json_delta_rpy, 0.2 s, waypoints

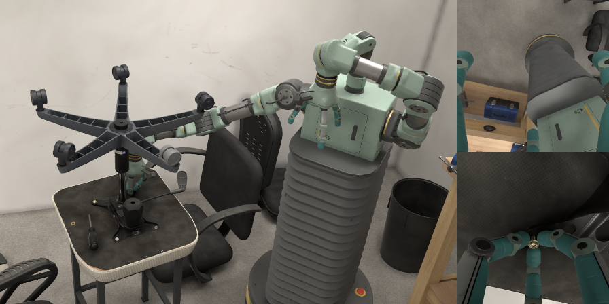R 355 -692 716, 2 -7 -100, 82 -57 6, 11, tips 0 -13 146, 12 8 146, -11 8 146. L 383 -8 1260, 0 0 -100, 0 -100 0, 142, tips 0 82 147, 71 -41 147, -71 -41 147. Camera 1857 393 2167, -75 -35 -56, -47 88 8

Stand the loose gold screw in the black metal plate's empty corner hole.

{"right": {"position": {"x": 0.2, "y": 0.2, "z": 0.1}, "grip": 0.06, "thumb": {"thumb_x": 0.0, "thumb_y": 1.4, "thumb_z": -0.6}, "index": {"index_x": -1.0, "index_y": -0.4, "index_z": -0.2}, "middle": {"middle_x": 1.6, "middle_y": -0.9, "middle_z": -0.8}}, "left": {"position": {"x": 0.2, "y": 0.1, "z": -0.1}, "rotation": {"roll": -0.1, "pitch": -0.1, "yaw": 0.0}}}
